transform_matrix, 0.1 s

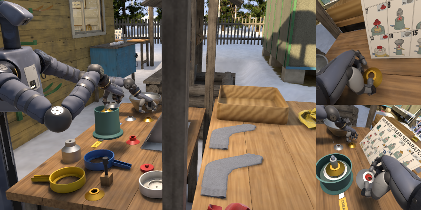R 487 24 214, -16 27 -95, 86 51 1, 18, tips 17 23 107, 17 68 108, 6 45 63, -10 43 56, -22 42 50. L 661 353 46, 6 -30 -95, -98 -20 0, 27, tips 16 -18 106, 16 -76 107, 6 -43 74, -10 -40 66, -21 -39 60. Base. Camera 669 -1314 614, 3 96 -29, 100 -3 -1
right matrix: -0.489 0.858 -0.155 0.487 0.814 0.513 0.272 0.024 0.313 0.006 -0.950 0.214; gripper: 0.018; thumb: 0.017 0.023 0.107; index: 0.017 0.068 0.108; middle: 0.006 0.045 0.063; ring: -0.010 0.043 0.056; little: -0.022 0.042 0.050
left matrix: 0.190 -0.980 0.065 0.661 -0.932 -0.201 -0.300 0.353 0.307 -0.003 -0.952 0.046; gripper: 0.027; thumb: 0.016 -0.018 0.106; index: 0.016 -0.076 0.107; middle: 0.006 -0.043 0.074; ring: -0.010 -0.040 0.066; little: -0.021 -0.039 0.060
base: 0.000 0.000 0.000

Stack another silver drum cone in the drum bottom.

right matrix: -0.578 0.795 -0.186 0.465 0.754 0.607 0.251 0.072 0.312 0.004 -0.950 0.228; gripper: 0.003; thumb: 0.016 0.031 0.103; index: 0.019 0.059 0.104; middle: 0.006 0.044 0.063; ring: -0.011 0.043 0.055; little: -0.021 0.042 0.051
left matrix: 0.190 -0.980 0.065 0.660 -0.932 -0.200 -0.301 0.353 0.308 -0.003 -0.951 0.046; middle: 0.006 -0.044 0.075
